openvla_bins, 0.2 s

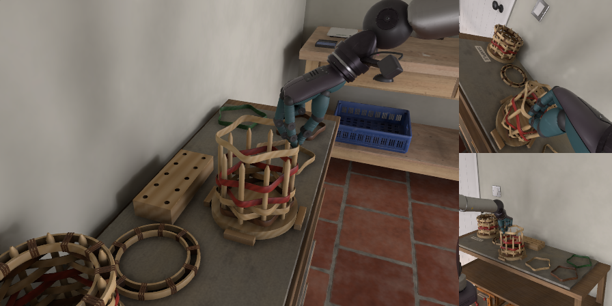R 120 -26 671, -9 85 52, -99 -5 -10, 0, tips 15 40 123, 23 51 125, 6 52 124, -10 43 56, -22 42 51. Base. Camera 525, 1 -86 -52

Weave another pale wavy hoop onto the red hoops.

128 128 128 128 128 128 0 128 128 128 128 128 128 128 128 128 128 128 128 128 128 128 128 128 128
